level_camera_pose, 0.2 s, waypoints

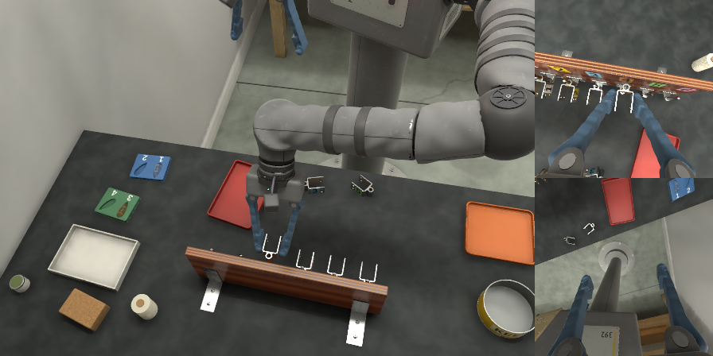R -57 601 696, 0 100 0, -92 0 40, 124. L -70 805 349, -12 87 -48, -97 0 24, 29. Camera 1762, -8 85 53, 100 10 0
R486650424500600500408500540124 L483701337488587452403500524029

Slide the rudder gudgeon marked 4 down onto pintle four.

L483703337487586451403500525000
